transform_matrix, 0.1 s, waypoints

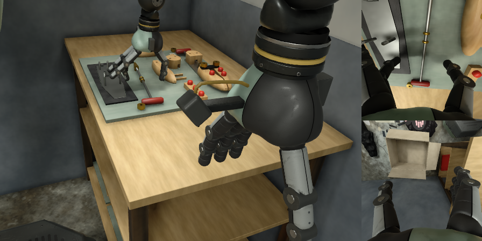R 376 -570 220, 0 0 -100, 0 100 0, 126, tips 0 -75 145, 23 74 147, 0 74 147, -23 74 147. L 473 100 56, -8 1 -100, 99 -10 -9, 94, tips 0 57 145, 23 -102 129, 0 -54 147, -23 -102 130. Base. Camera 181 -767 467, 38 76 -53, 91 -41 6
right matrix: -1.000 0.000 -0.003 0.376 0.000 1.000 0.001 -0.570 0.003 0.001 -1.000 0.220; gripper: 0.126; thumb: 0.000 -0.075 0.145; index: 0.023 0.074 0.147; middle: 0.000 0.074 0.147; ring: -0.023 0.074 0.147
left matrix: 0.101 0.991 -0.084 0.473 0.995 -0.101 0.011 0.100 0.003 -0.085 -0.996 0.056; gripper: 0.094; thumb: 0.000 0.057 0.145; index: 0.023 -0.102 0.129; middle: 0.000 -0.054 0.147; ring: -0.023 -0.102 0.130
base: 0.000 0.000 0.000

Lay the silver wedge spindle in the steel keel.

right matrix: -1.000 0.000 -0.001 0.375 0.000 1.000 0.001 -0.570 0.001 0.001 -1.000 0.220
left matrix: 0.076 0.992 -0.096 0.473 0.997 -0.075 0.014 0.100 0.006 -0.097 -0.995 0.048; gripper: 0.065; thumb: 0.000 0.046 0.145; index: 0.023 -0.103 0.129; middle: 0.000 -0.036 0.135; ring: -0.023 -0.103 0.129
